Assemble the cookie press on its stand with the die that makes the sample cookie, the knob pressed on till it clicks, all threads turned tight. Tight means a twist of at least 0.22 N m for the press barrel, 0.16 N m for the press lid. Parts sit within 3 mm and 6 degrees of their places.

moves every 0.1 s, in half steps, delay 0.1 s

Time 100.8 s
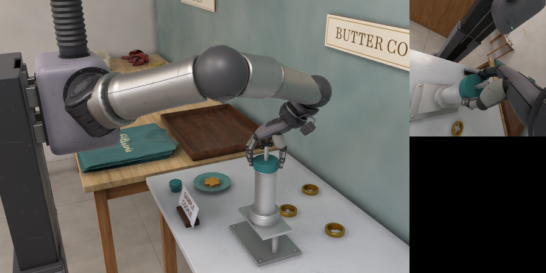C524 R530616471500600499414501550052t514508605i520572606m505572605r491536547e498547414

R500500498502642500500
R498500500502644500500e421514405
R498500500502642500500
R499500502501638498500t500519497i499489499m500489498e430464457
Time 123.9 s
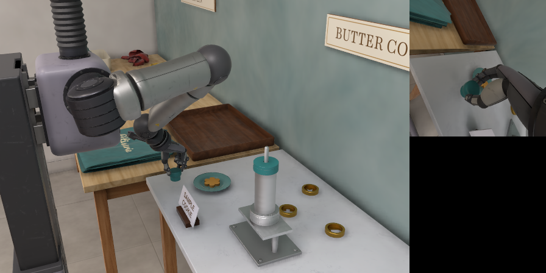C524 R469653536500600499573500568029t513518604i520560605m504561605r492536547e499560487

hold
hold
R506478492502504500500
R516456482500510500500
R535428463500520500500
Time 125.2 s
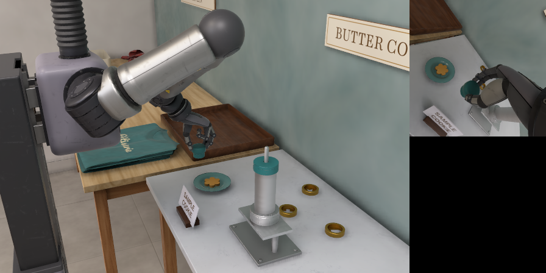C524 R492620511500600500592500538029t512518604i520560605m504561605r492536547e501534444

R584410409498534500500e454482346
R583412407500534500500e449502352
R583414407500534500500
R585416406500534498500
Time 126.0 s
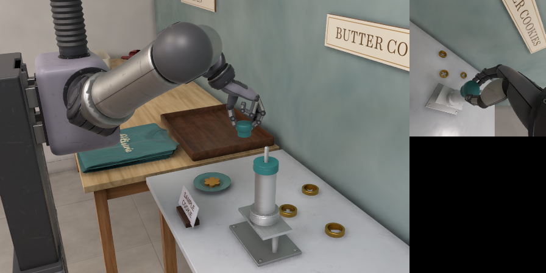C524 R521592480500600500600500500029t512518604i520560605m504561605r492536547e485538404

R546480450500518500500
R526494471
hold
R503500497498502499500
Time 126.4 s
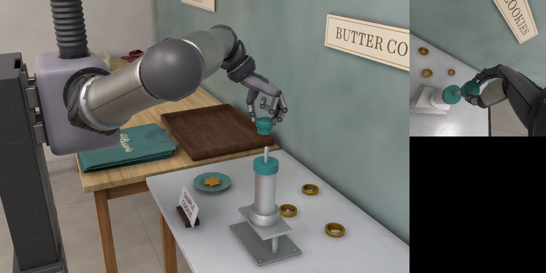C524 R529589471500600500600501491029t512518604i520560605m504561605r492536547e483541400

R499498502m501489497
hold
hold
hold
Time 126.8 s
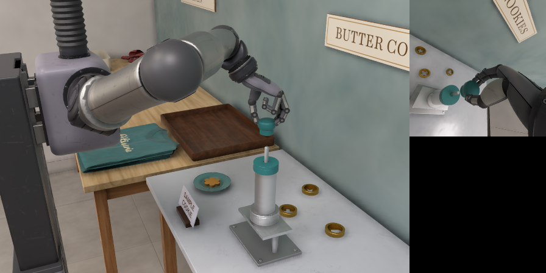C524 R529589471500600499600500490030t512518604i520560605m506561605r492536547e483540401

hold
hold
R500512502
R500526502
R500540500
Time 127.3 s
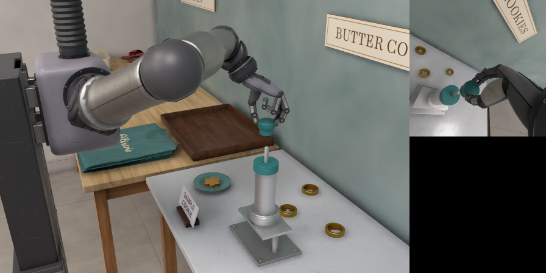C524 R529590471500600499600500490030t512518604i520560605m506561605r492536547e484541401

R500542500
R500538500
R499528502
R499522502
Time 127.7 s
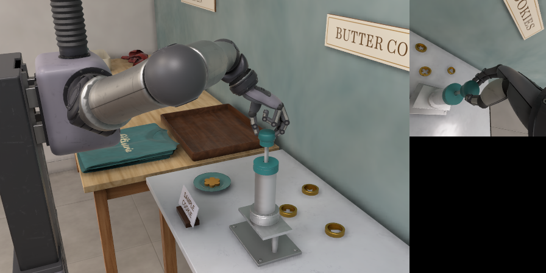C524 R529597471500600499600500490030t512518604i520560605m506561605r492536547e485542401

R499518502
hold
R499504502
hold
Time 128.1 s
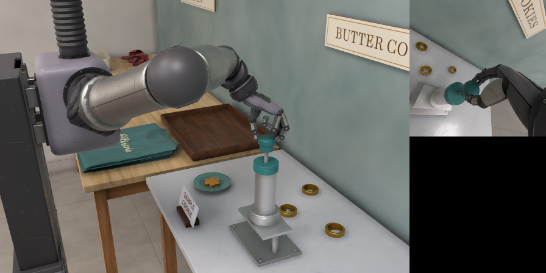C524 R529599471500600499600500490030t512518604i520560605m506561605r492536547e485543401

hold
R499504502t503523493i498487497
R499510502
R499514502t503524493m499488496
R499516502
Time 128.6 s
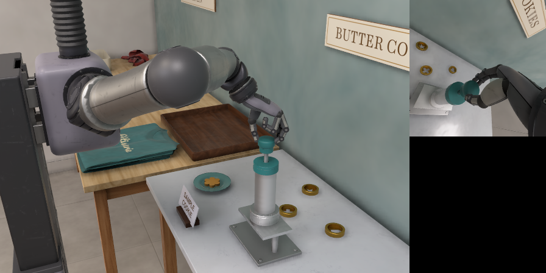C524 R529600471500600499600500490030t513518604i520560605m506561605r492536547e486543401

R498520500
R500524500
R500530500500500502500t503525492
R500534500t502526492m500487496
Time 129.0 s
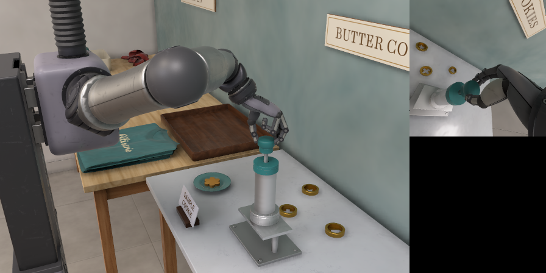C524 R529601471502600500600498490030t513518604i520560605m505561605r492536547e486543401

R500534500t502527491
Rt503529490i499485496m500485495
Rt503530489
Rt503531489i498484496
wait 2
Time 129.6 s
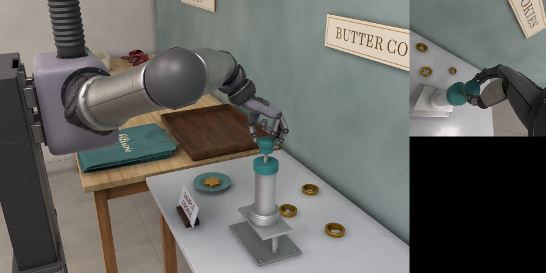C524 R529601471502600501599498490029t513518604i520560605m505561605r492536547e486544401

R500510500t503529490i498485496e501508498
R500490500t503528491m500486496
R502464500t503527491i498486496
R500442500i498487497m499487496
R499432502t502526492
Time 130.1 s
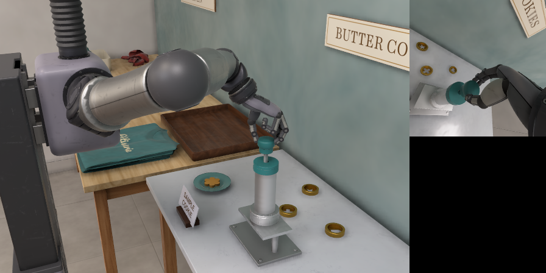C524 R530599471500600500600500490029t513518604i520560605m506560605r492536547e485543400

R495442503t502525493i499488497
R497464503t502524493m500488496
Rt502523493
Rt502522493i499489497m501489496
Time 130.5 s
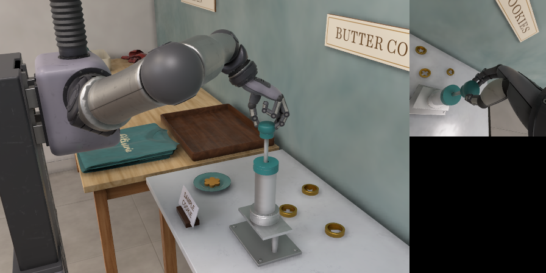C524 R529590471500600500600500490029t513518604i520560605m504560605r492536547e484541400

Rt502521494
Rm500490496
hold
R499498502
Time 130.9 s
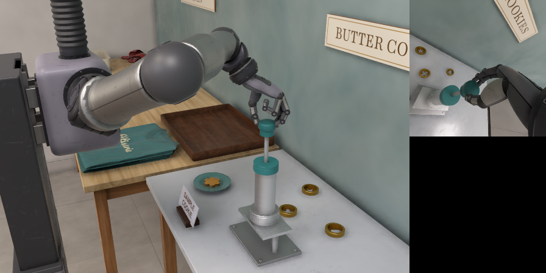C524 R529590471500600500600500490030t513518604i520560605m505561605r492536547e484541400

R499510502
R499528502t502523493i498489497m500489496
R499544502t502524492i498488497m500488496
R499550502
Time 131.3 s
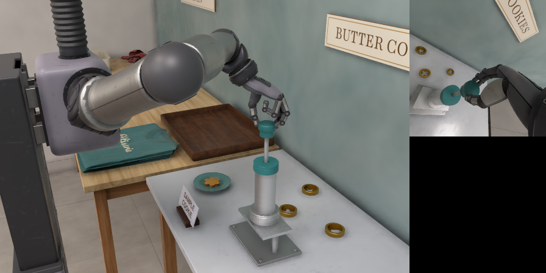C524 R529592471500600500600500490030t513518604i520560605m505560605r492536547e484542400

R499546502t502525492
R499536502
R499524502
hold
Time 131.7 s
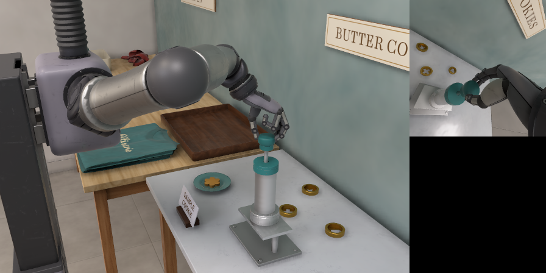C524 R529600471500600500600500490029t513518604i520560605m505561605r492536547e486543401

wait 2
Rt501518495i499491498m500491497
Rt500505499i500497499m500497499
Rt500499500i500501500m500501500
Rt500498500i500502500m500502500
Rt500497500i500504500m500504500
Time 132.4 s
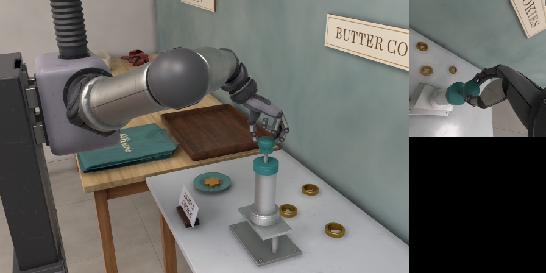C524 R529601471500600500600500490033t513516604i520561605m505562605r492536547e486543401

Rt500496500i500505500m500505500
Rt500491500i500509500m500509500r500499504
Rt500493500i500506500m500506500r500499505
Rt500496500r500500506
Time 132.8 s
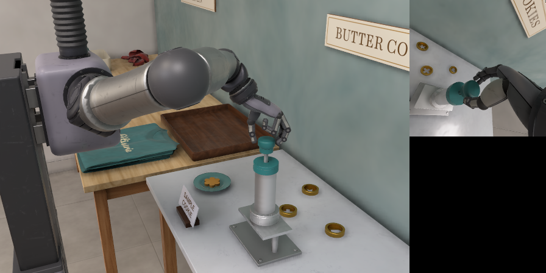C524 R529601471500600500600500490048t513509604i520570605m505570605r492535550e486544401

Rr500499505
Rr500499504
hold
hold
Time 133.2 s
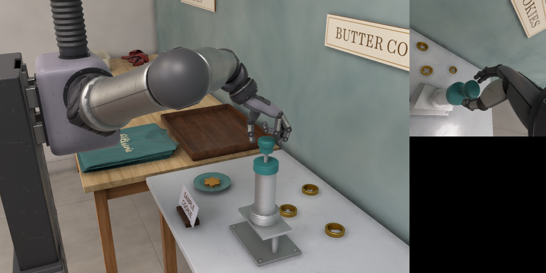C524 R529601471500600500600500490050t512508604i520570605m506571605r492534555e486544401

R499474502
R496446501
R488408494
R476388483e470494476
R448398463e465530457
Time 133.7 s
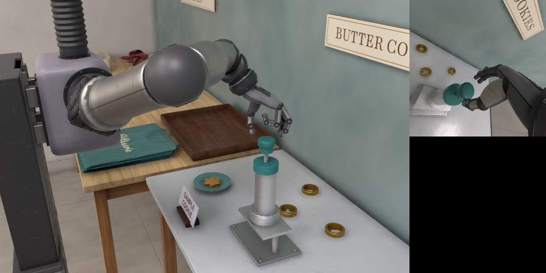C524 R529591470500600500600500490050t512508604i520570605m506571605r492534555e483541399

R428426445e467566444
R429472442
R445504455
R468516477
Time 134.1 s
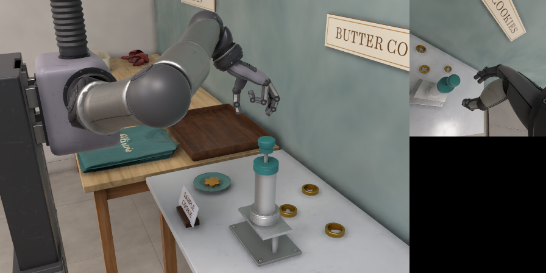C524 R518580462500600500600500490050t513508604i520570605m506571605r492534555e477552391

hold
hold
hold
hold
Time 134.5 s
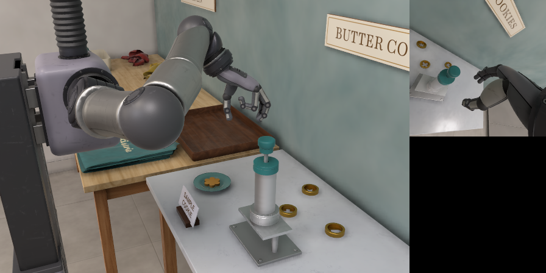C524 R515582460500600500600500490050t513508604i520570605m506571605r492534555e476554390

hold
hold
hold
hold
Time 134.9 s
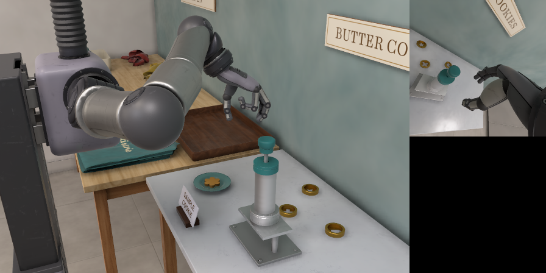C524 R515582460500600500600500490050t513508604i520570605m506571605r492534555e476554390

hold
hold
hold
hold
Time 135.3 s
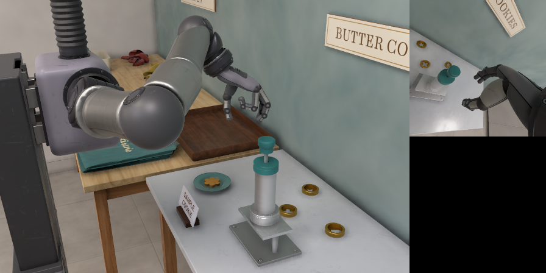C524 R515582460500600500600500490050t513508604i520570605m506571605r492534555e476554390

done
